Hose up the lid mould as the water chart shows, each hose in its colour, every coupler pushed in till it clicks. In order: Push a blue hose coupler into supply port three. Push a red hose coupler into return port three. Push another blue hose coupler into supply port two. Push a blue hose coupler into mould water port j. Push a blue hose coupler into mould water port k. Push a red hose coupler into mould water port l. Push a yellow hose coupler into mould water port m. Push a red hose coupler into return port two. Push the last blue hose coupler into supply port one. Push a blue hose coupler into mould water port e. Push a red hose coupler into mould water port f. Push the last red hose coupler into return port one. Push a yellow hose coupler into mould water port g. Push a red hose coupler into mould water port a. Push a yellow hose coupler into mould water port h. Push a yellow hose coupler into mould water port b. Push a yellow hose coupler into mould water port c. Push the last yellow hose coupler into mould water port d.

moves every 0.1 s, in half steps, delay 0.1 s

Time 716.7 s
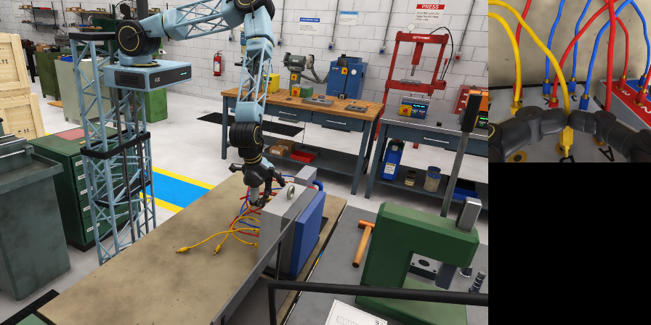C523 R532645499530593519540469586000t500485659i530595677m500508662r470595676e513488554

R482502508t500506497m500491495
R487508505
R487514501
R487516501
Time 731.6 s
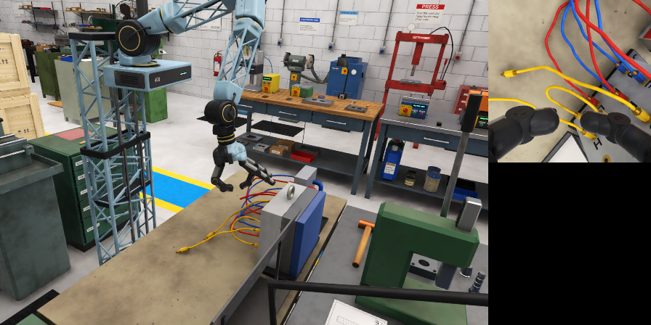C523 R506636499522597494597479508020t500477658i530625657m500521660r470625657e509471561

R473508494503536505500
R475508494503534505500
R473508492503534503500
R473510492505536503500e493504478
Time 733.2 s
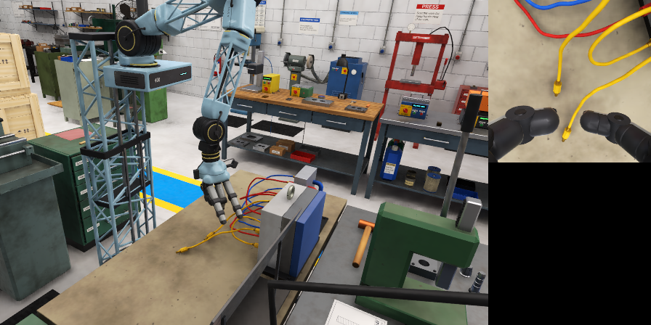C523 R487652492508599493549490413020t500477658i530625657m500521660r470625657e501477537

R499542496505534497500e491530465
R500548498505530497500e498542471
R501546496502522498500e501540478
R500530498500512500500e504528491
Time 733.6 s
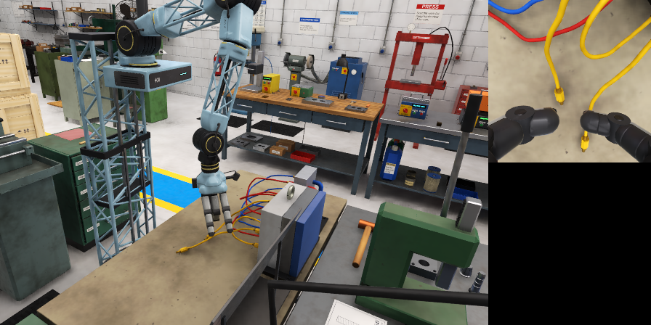C523 R487662492508600495525493403020t500477658i530625657m500521660r470625657e499484529

hold
hold
hold
R495518505501488494500
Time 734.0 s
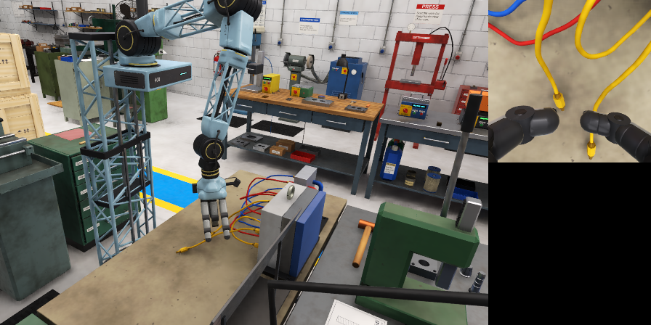C523 R487666492508600494519493402020t500477658i530625657m500521660r470625657e500488528

R490534508503476488500
R490540510503472486500
R494536509505472487500
R500538510505476489500e508552493
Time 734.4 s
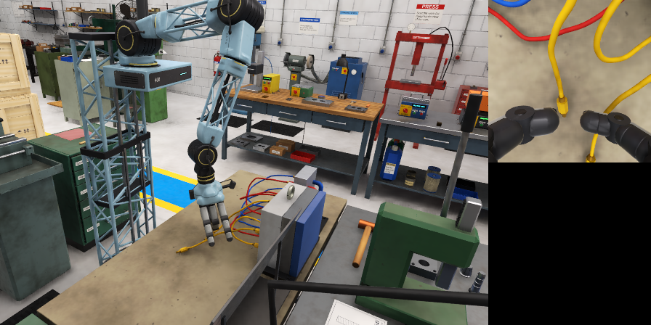C523 R486672493515599498533493406020t500477658i530625657m500521660r470625657e502496528

R508540512504482491500e510550500
R514534511e508536502
R511522507500498498500e504520501
R505512503e503510503
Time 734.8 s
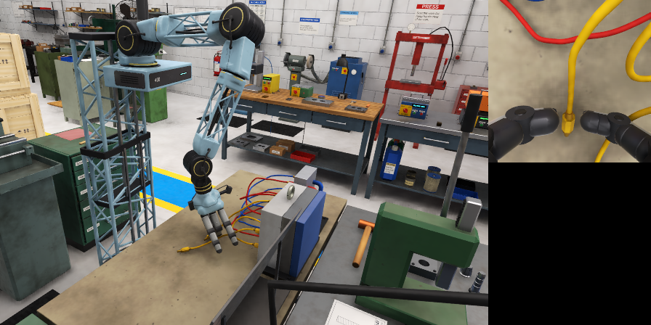C523 R487680496520598503545493411020t500477658i530625657m500521660r470625657e503506527

Re500504500
hold
hold
R500498498
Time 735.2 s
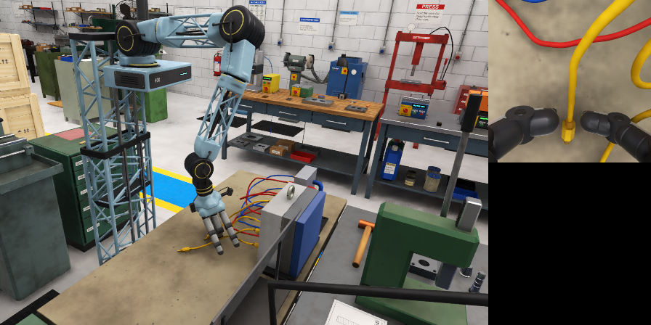C523 R488681496521598503545493411020t500477658i530625657m500521660r470625657e504507527

Rt500501500m500498500
R502500498t500505500m500495500
Rm500495500
Rm500495500
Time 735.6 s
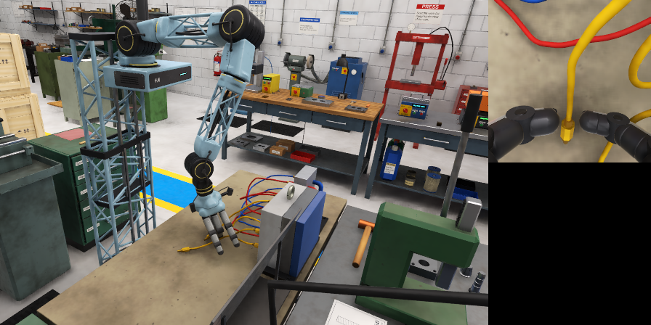C523 R488681496521598503545493411018t500478658i530625657m500519660r470625657e504507526

Rt500503500m500495500
Rt500503500m500495500
Rt500503500m500495500
Rt500504500m500495500
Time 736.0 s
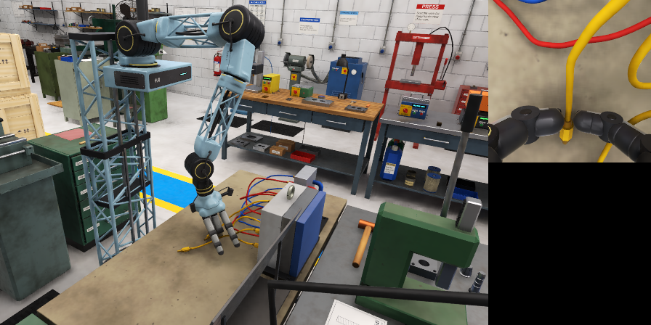C523 R488681496521598503545493411008t500482658i530625657m500513660r470625657e504507526

Rt500504500m500495500
Rt500499500m500498500
Rt500502498i500498502m500495497r500498501
Rt500504498i500493506m500493496r500495504
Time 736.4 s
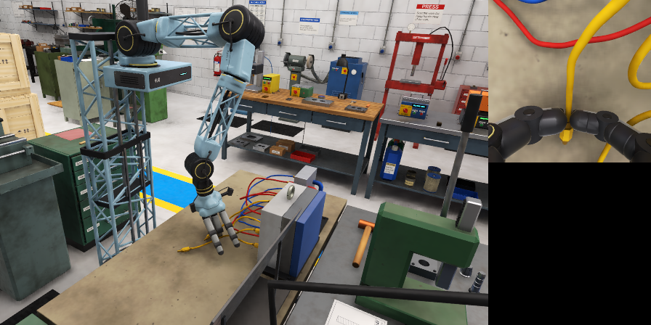C523 R488681496521598503545493411002t500485659i530625657m500510661r470625657e504507526

Rr500493506
Ri500493506r500493506
Ri500493505r500492506
hold
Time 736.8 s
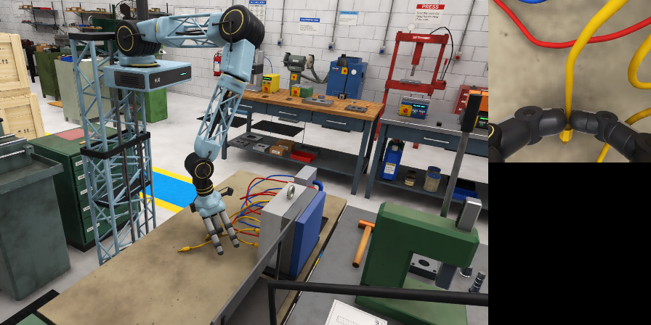C523 R488681496521598503545493411001t500485658i530619662m500510661r470619662e504507526

Rr500495503
R500496500i500496503r500497502
R500476500
R500454500
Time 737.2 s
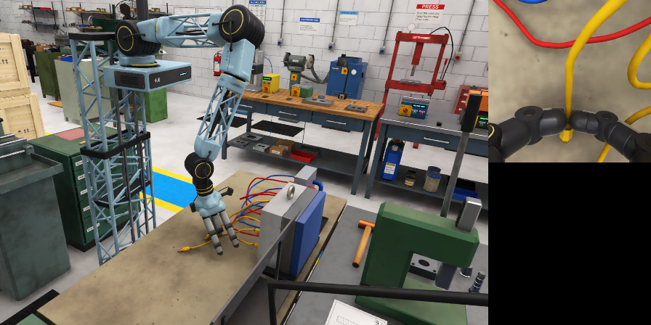C523 R488681496521598503545493411001t500485658i530614666m500510661r470612667e503507526

R500430500
R500416502500496502500t500504498i500499500m500493496r500499501e490418516
R500422500498486502500t500505497m500492495r500498501e496426526
R502438500495476503500i500498501m500491495
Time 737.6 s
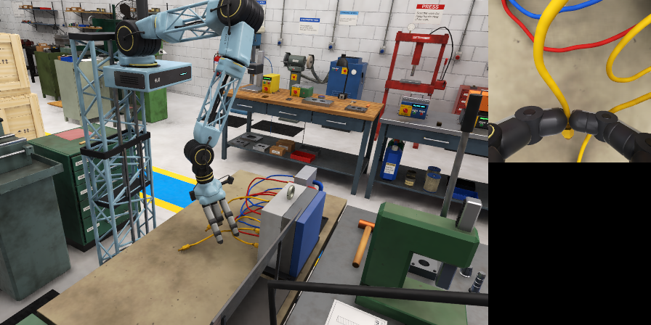C523 R488667496521598503546493411001t500485658i530611668m500509661r470611668e502493528

R504454501493470505500t500506497i500498502r500497502
R502464498493466505500i500497502m500490494r500497502
R502468500493464505500t500507496i500496502m500489493r500496502
R502470500491464504500m500488493r500496502
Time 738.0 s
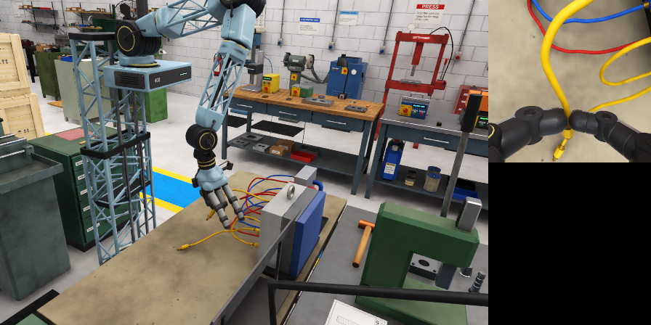C523 R489656496518598502564490424000t500485658i530609669m500509661r470608669e503483535

R502472500491464502500i500496502r500496502e516486538
R504474501491464502500t500508495i500496502m500487492r500496502e515486536
R504474501489464502500i500495503m500486492r500496503e509484533
R504474499490466500500t500509495i500495503m500485491r500495503e509486533
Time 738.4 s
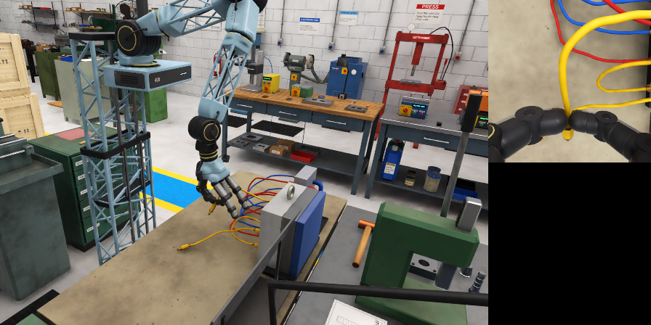C523 R489649496515599500583487445000t500486658i530604672m500509661r470603672e505479543

R504476499490466500500i500495503r500495503
R508478502490464500500
R508478500490464498500i500496502r500496501
R510478500492466498500
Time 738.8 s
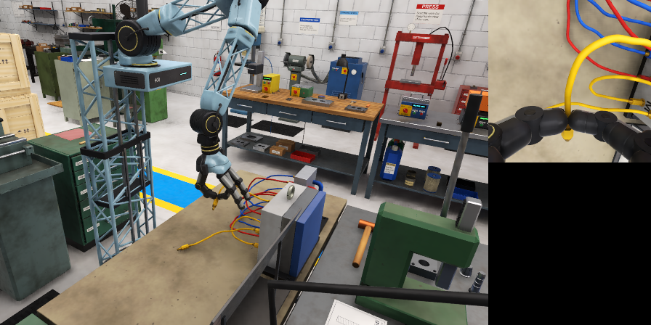C523 R490644496516599496594484471000t500486658i530598675m500509661r470598675e508476550

R511480498492466498500
R515482499491464496500e510500527
R516484500491464494500e511506525
R518488500491466494500
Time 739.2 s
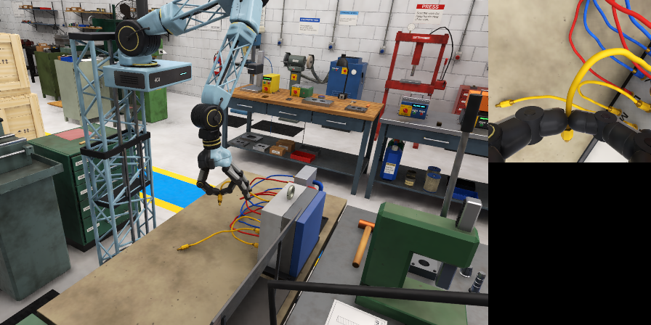C523 R493639495519598495598481498000t500486658i530596676m500509661r470595676e509475555

R520492500491466494500
R523494499493464494500
R525498499493464492500
R525500499493466492500
